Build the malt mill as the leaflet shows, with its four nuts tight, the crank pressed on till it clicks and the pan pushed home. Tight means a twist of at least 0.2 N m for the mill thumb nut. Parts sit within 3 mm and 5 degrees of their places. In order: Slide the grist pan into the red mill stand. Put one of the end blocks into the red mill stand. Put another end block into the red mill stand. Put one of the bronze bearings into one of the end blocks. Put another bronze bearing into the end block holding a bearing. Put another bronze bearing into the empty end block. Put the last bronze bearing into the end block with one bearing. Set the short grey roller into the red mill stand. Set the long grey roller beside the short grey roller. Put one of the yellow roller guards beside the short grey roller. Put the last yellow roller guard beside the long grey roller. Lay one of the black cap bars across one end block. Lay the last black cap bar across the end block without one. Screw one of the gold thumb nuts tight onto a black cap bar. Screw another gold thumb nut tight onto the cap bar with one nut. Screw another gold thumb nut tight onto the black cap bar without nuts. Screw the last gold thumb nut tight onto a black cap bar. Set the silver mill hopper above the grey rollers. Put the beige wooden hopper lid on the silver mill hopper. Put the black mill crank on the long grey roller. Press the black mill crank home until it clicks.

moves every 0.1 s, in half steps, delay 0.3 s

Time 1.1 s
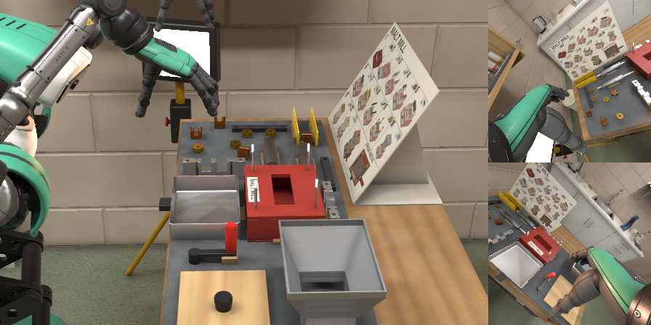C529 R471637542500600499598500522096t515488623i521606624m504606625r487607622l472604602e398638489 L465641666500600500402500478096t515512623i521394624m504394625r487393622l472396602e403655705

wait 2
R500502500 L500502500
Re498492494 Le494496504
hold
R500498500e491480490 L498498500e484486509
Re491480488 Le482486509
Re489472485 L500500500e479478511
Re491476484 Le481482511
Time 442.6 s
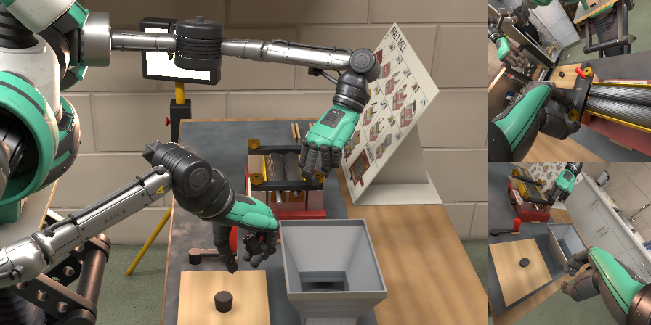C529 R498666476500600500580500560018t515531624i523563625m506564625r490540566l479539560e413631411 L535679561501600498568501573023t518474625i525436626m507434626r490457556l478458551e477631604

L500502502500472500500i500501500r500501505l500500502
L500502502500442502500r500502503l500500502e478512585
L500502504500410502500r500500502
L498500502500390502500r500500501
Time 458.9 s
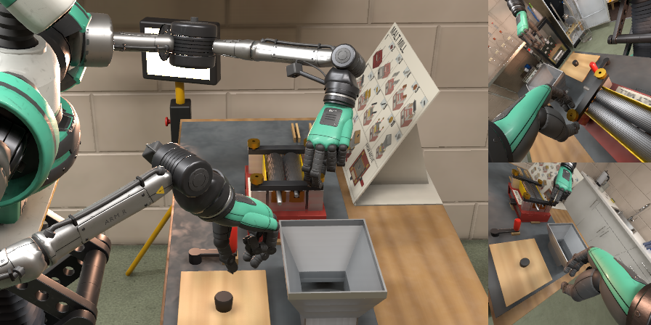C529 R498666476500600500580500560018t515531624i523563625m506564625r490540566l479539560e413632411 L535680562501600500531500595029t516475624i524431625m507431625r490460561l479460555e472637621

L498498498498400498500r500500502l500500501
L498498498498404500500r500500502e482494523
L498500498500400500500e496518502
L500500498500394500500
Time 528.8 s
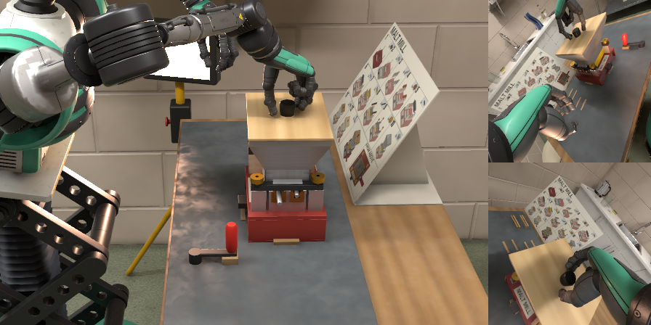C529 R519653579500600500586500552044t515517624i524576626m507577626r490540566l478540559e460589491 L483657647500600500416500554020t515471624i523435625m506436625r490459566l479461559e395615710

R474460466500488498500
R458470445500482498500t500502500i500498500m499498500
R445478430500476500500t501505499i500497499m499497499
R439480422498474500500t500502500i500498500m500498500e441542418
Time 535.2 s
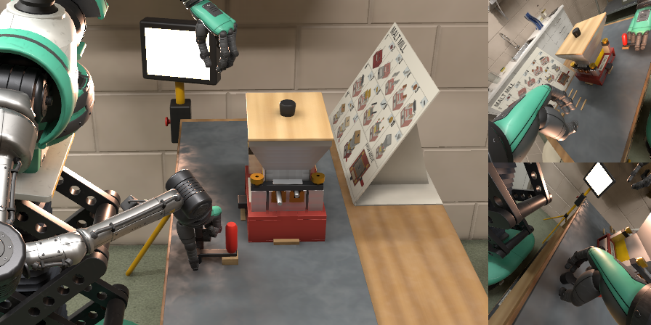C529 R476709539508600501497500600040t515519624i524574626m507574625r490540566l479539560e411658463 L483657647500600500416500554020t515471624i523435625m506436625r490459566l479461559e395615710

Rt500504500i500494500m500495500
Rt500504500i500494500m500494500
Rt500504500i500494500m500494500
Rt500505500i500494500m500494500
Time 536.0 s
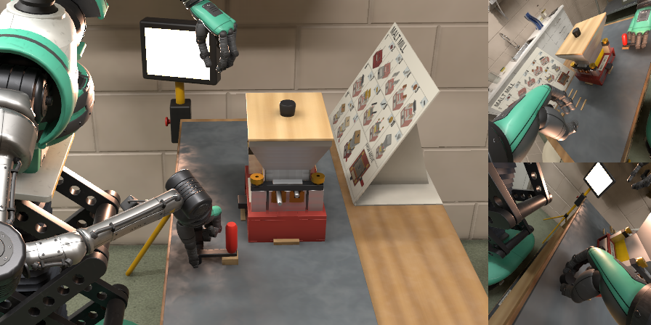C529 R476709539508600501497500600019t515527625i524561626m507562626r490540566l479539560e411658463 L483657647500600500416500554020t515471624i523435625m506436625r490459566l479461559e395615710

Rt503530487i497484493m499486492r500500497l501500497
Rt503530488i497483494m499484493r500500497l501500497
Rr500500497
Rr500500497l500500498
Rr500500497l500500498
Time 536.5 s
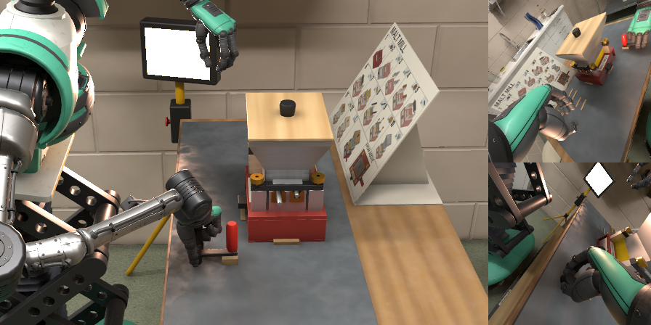C529 R476709539508600501497500600014t515530624i523559625m506560625r490540563l479539557e411658463 L483657647500600500416500554020t515471624i523435625m506436625r490459566l479461559e395615710

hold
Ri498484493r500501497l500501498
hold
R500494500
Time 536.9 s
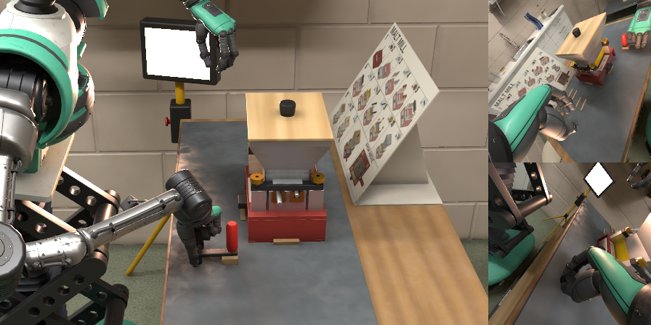C529 R476709539508600501497500600014t515530624i523559626m506559626r490540559l479539554e411658463 L483657647500600500416500554020t515471624i523435625m506436625r490459566l479461559e395615710

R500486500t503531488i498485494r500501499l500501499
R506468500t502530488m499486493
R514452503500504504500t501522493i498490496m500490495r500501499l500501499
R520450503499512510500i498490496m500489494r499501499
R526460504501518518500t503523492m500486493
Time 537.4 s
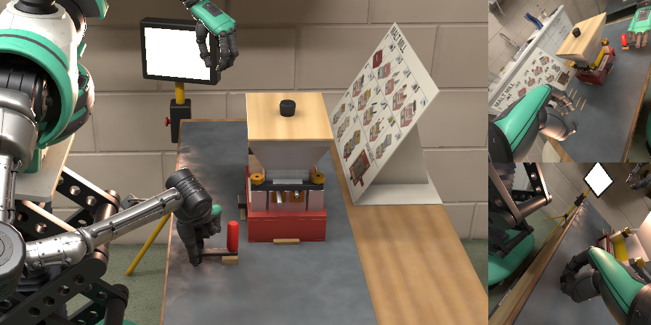C529 R476708539508600501497500600014t515529624i523558625m506559626r490541557l478541552e411658462 L483657647500600500416500554020t515471624i523435625m506436625r490459566l479461559e395615710

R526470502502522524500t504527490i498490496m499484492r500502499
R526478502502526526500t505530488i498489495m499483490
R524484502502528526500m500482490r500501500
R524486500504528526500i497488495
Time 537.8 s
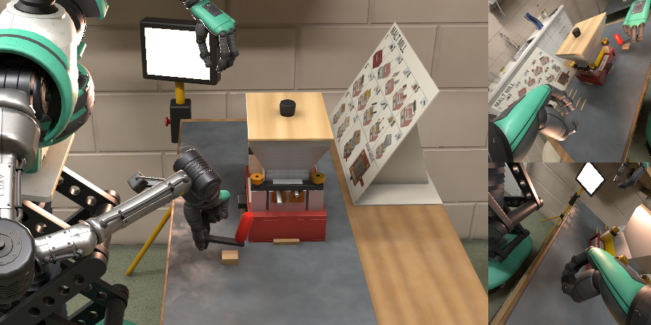C529 R479699540501600500504500600013t513530624i524556625m506561626r490542556l478542551e416658463 L483657647500600500416500554020t515471624i523435625m506436625r490459566l479461559e395615710

R524486500506528526500i497489496
R526486500506528524500
R526486500508526525500
R526488500510526525500
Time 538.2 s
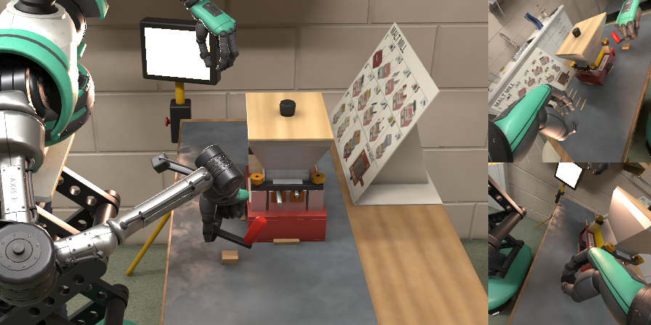C529 R484696540483598504523500597013t514530624i524556624m508561626r490543556l478542551e422661466 L483657647500600500416500554020t515471624i523435625m506436625r490459566l479461559e395615710

R528490500510528525500
R528490498510528523500
R526492498512528523500
R526492498515528521500
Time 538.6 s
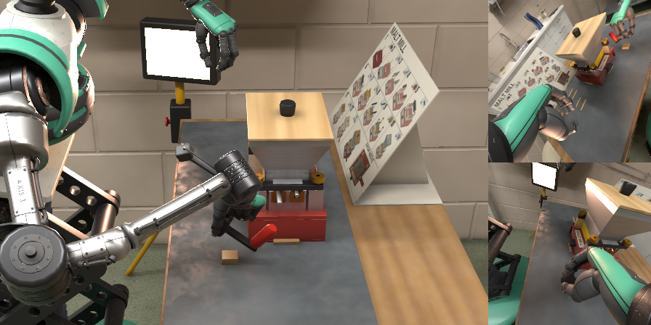C529 R489693540467593516541499591013t514530624i524556625m509561626r490543556l478542551e426664468 L483657647500600500416500554020t515471624i523435625m506436625r490459566l479461559e395615710

R526492498517526521500
R526492498517526521500
R526494498517528519500
R526496498517528519500t505531487i497490496
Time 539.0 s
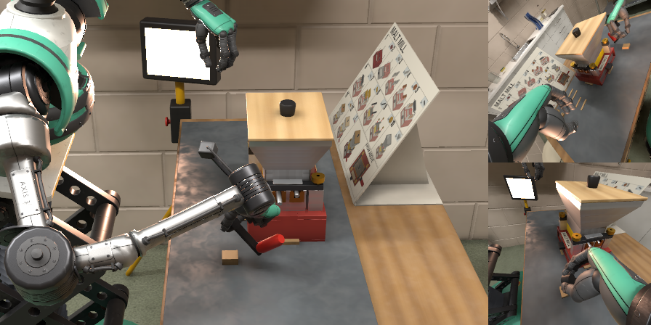C529 R494691540456584532558500581013t514530624i524556625m509561626r490543556l478542551e427665470 L483657647500600500416500554020t515471624i523435625m506436625r490459566l479461559e395615710

R524496498519528517500
R524498498521526517500
R522498497523528516500
R522498497523528516500
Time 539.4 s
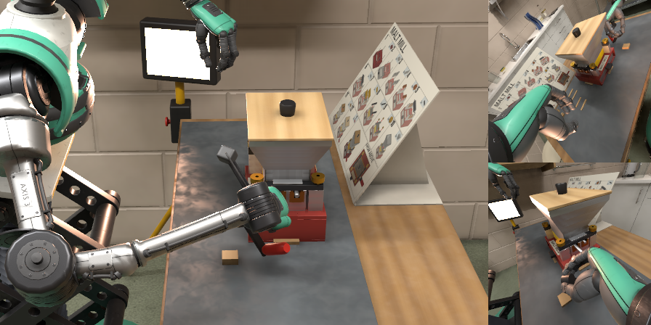C529 R499689540453572551573500568013t514530624i524556625m509561626r490543556l478542551e427668472 L483657647500600500416500554020t515471624i523435625m506436625r490459566l479461559e395615710

R520500497523528516500
R520502497523526514500t506530487m497481489
R518502499523526512500
R516502499523528512500
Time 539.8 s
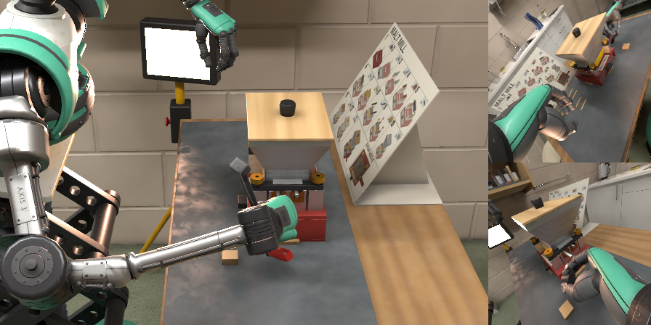C529 R504688540457557570585499553013t514530624i524556625m509561626r490543556l478542551e424671473 L483657647500600500416500554020t515471624i523435625m506436625r490459566l479461559e395615710

R516504499525528510500
R514506499526528508500
R514506501526526508500
R512506501526526506500
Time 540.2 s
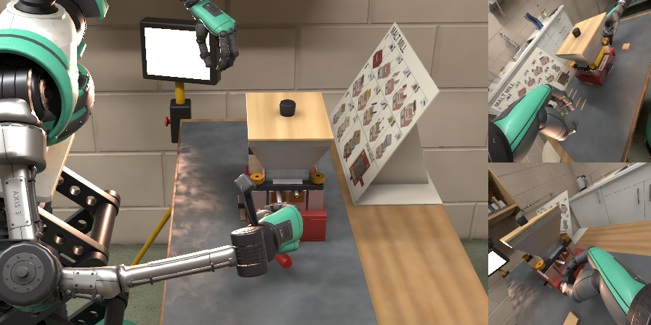C529 R509688541468540586593500535013t515530624i524556625m511560625r490543556l478542551e419675476 L483657647500600500416500554020t515471624i523435625m506436625r490459566l479461559e395615710

R512508501526526504500t505531487i498491496m494481489
R510510503524524504500
R509508509518518503500
R507506517510510501500
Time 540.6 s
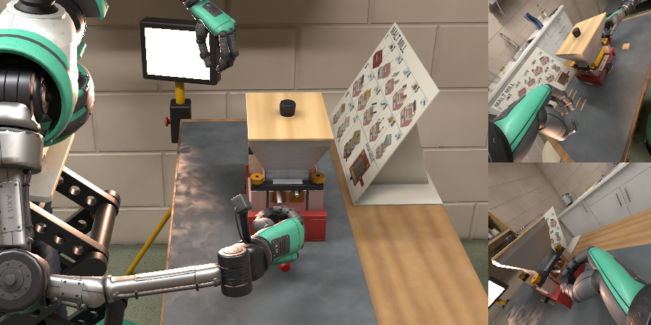C529 R513688541483522596599500517013t516530624i523556625m510560625r490543556l478542551e413681481 L483657647500600500416500554020t515471624i523435625m506436625r490459566l479461559e395615710

R505502518504504500500
R501500514
R499498508
Ri498491497
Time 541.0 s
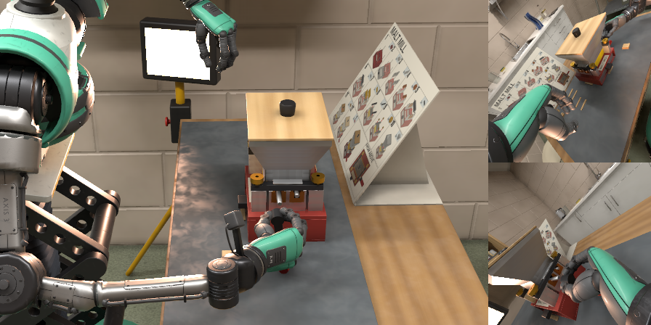C529 R515690542496509600600500504013t517530624i524556624m510560625r490543556l478542551e409686487 L483657647500600500416500554020t515471624i523435625m506436625r490459566l479461559e395615710

hold
hold
hold
hold
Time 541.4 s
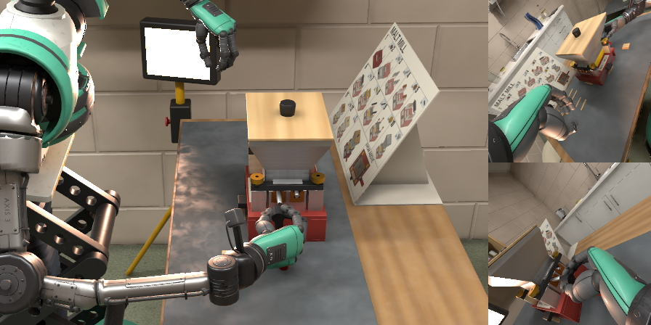C529 R515690544496508600600500504013t517530624i524556625m510560625r490543556l478542551e409686488 L483657647500600500416500554020t515471624i523435625m506436625r490459566l479461559e395615710

hold
R500498500498500502500
R502496500494500504500
R504494500489500507500
R504492500487498511500i499492497m495480489
R506490500485498513500
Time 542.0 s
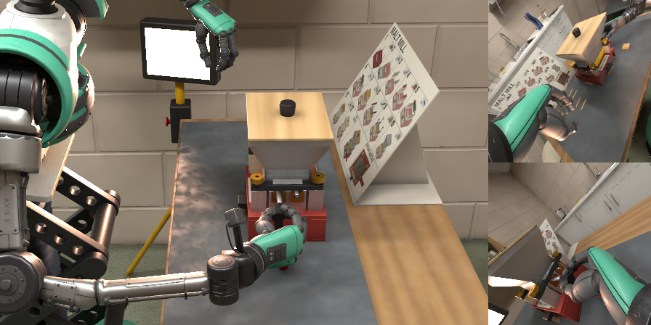C529 R515690544496509600600500504013t517530624i524556625m510560625r490543556l478542551e409686488 L483657647500600500416500554020t515471624i523435625m506436625r490459566l479461559e395615710

R506490502483498513500
R504492506487498509500t502529488m499482490
R501494510492500505500
R499498512t499528489m498481490
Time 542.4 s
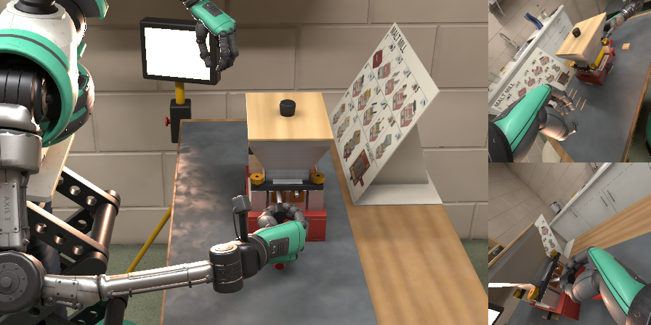C529 R516689545494517598600508504012t518531624i525556625m506560625r490543556l478542551e411681482 L483657647500600500416500554020t515471624i523435625m506436625r490459566l479461559e395615710

R499498508
R500498504
Rt498524490m503482491
hold
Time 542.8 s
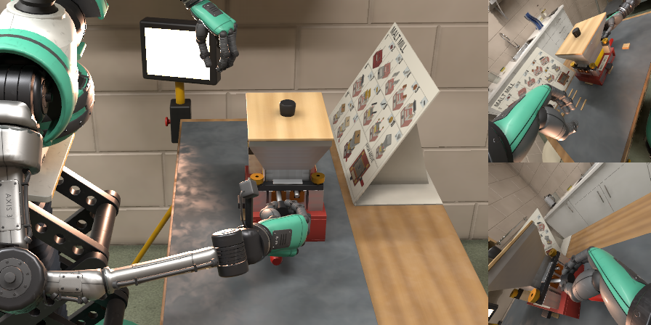C529 R517688546493523597599513504011t520532623i526556625m507561625r490543556l478542551e414678478 L483657647500600500416500554020t515471624i523435625m506436625r490459566l479461559e395615710

Rt496523490m503481490
hold
Ri497495498m497478488
hold
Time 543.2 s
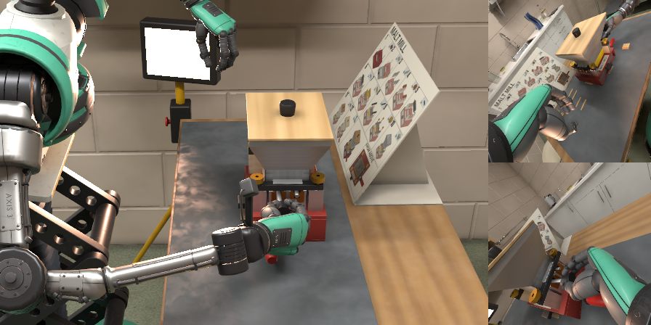C529 R517688547493523597599513504009t519535623i525556625m506563626r490543556l478542551e414678478 L483657647500600500416500554020t515471624i523435625m506436625r490459566l479461559e395615710

Rt505524490i499498499m497473485
Ri499497499m502475487
hold
Rt500524490i499496499m502478489
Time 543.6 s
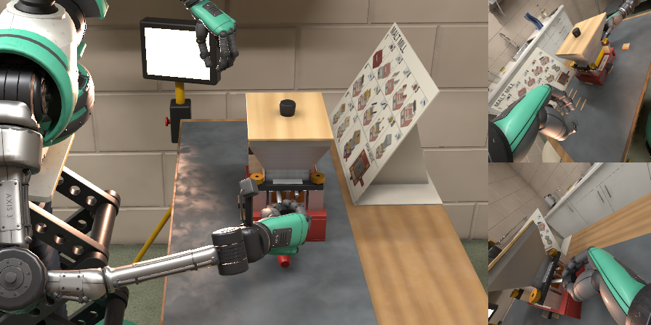C529 R517688547493523597599513504009t514535623i523554624m503564626r490543556l478542551e414678478 L483657647500600500416500554020t515471624i523435625m506436625r490459566l479461559e395615710

R500498500500498496500
R498496500499498492500
R498494500499498486500
R498492502499496482500i499499499m494476487
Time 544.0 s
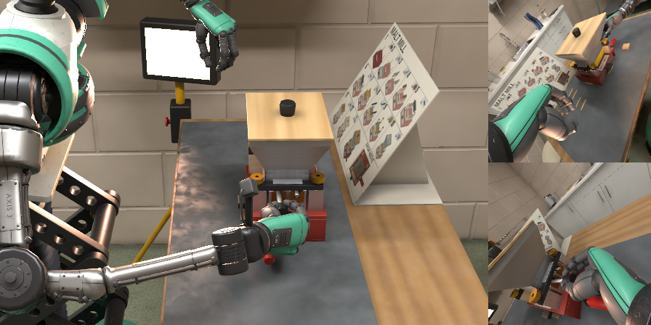C529 R517688547493523597599513504009t518535623i524555624m504562626r490543556l478542551e414678478 L483657647500600500416500554020t515471624i523435625m506436625r490459566l479461559e395615710

R498492502501496484500
R498494500501498488500t505525489i499499500
hold
R500498500
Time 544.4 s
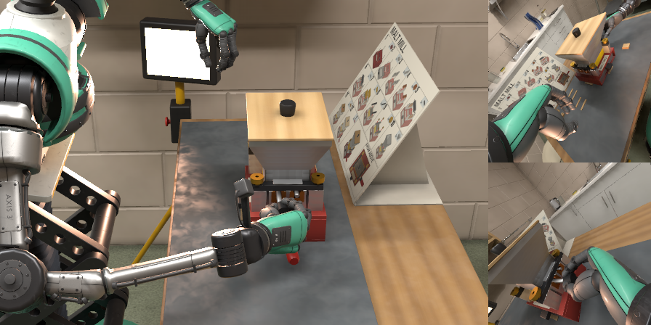C529 R516687547493524597600504506010t512534623i524553624m511564626r490543556l478542551e413680480 L483657647500600500416500554020t515471624i523435625m506436625r490459566l479461559e395615710

Rt506526489m495475486
hold
Rm497473484
Rt501524490i499496498m502478488
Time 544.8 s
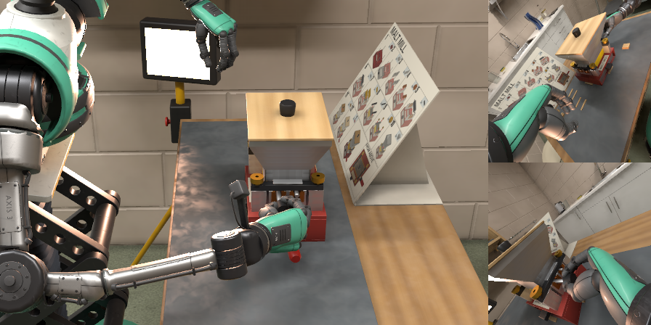C529 R516686547494524597600499507010t513534623i524553624m510564626r490543556l478542551e413681481 L483657647500600500416500554020t515471624i523435625m506436625r490459566l479461559e395615710

hold
Rt496524490
hold
hold
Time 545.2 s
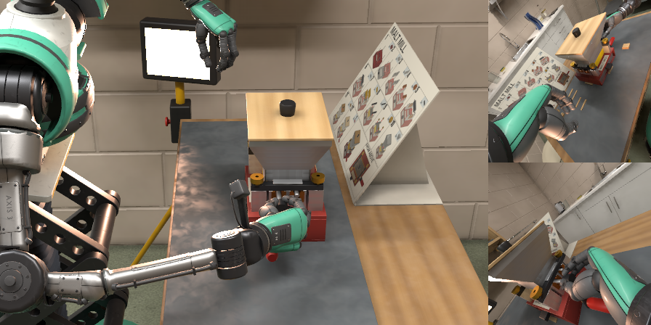C529 R516686547494524597600499507008t520535623i524555625m503561625r490543556l478542551e413681481 L483657647500600500416500554020t515471624i523435625m506436625r490459566l479461559e395615710

R500498500500498498500t496523490
R500498500502496496500
R500498500505494492500t495524490
R500496500507492490500
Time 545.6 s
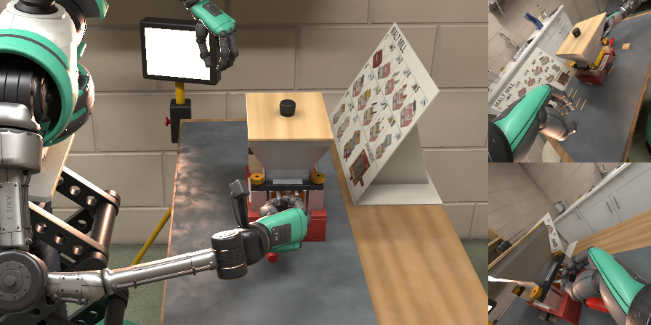C529 R516686547494524597600499507008t519535623i524555625m503561625r490543556l478542551e413681481 L483657647500600500416500554020t515471624i523435625m506436625r490459566l479461559e395615710

R500494500507492488500
R498496500507492488500t495524490m502478488
R498498500505494490500
R500498500504496494500
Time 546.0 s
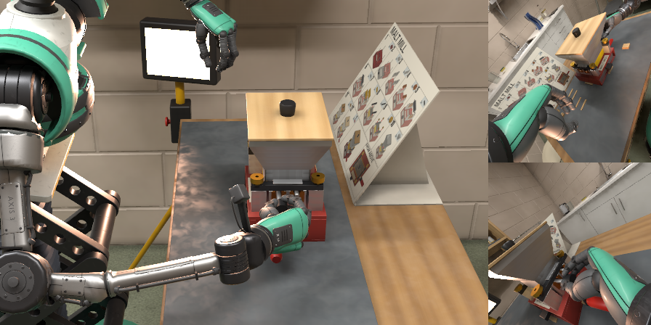C529 R516686547491522597599494511008t518534623i524554624m503561625r490543556l478542551e414683484 L483657647500600500416500554020t515471624i523435625m506436625r490459566l479461559e395615710

Rt496525489i499498499
hold
Rt499525489i499500500m499476487
hold
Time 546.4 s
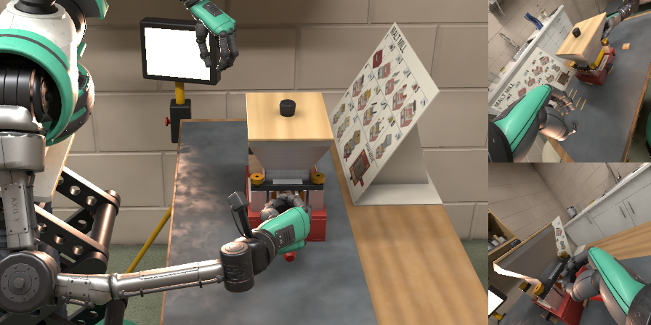C529 R516685547488519597598487515009t515533624i524553624m506563626r490543556l478542551e415685487 L483657647500600500416500554020t515471624i523435625m506436625r490459566l479461559e395615710

hold
hold
hold
R500498500498500500500
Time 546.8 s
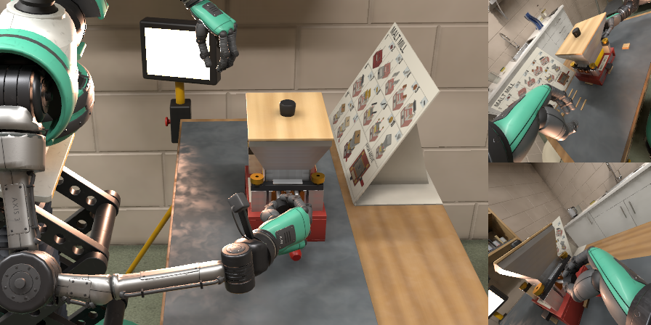C529 R516685547488519598598487515010t512533623i523553624m506563626r490543556l478542551e415685487 L483657647500600500416500554020t515471624i523435625m506436625r490459566l479461559e395615710

R498498502496502500500
R498498502494504500500t502525490i500499500m499475486
R498500502494508500500
R496500500492508499500e487490485
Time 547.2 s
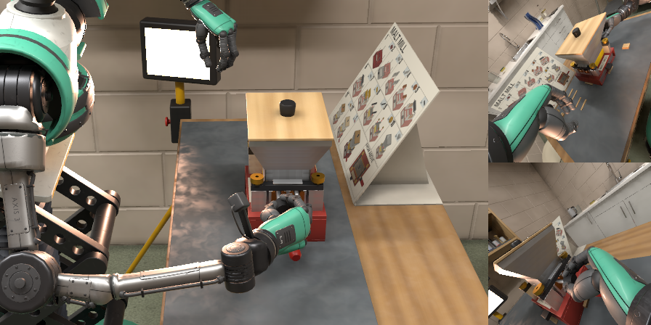C529 R516685547488519597598487515010t512533623i523553624m505563626r490543556l478542551e415685487 L483657647500600500416500554020t515471624i523435625m506436625r490459566l479461559e395615710

R496500500492508499500m498477487
R498500502492508499500t502526489i500501500
R498502502492508499500m499475485 L500500500
R496500502492508499500
